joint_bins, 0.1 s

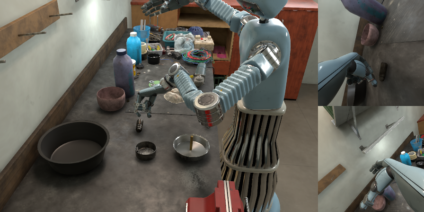R joints 97 68 -43 131 -124 98 -21, 530 -83 485, 57 75 -34, 73 -65 -22, 108, tips 16 23 126, 25 155 127, 7 155 127, -11 156 122, -28 156 103. L joints 53 58 -55 123 25 -86 37, 538 182 83, 1 54 -84, -94 30 18, 12, tips 17 -64 127, 17 -114 127, 7 -70 81, -9 -64 71, -20 -61 63. Torso joints 366. Camera 343 1293 817, 10 -85 -52, -99 -12 1

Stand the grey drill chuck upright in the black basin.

128 128 128 128 128 128 128 255 128 128 128 128 128 128 128 128 128 128 128 128 128 128 128 131 117 119 122 111 115 131 24 128 128 128 128 128 128 128 128 128 128 128 128 128 128 128 128
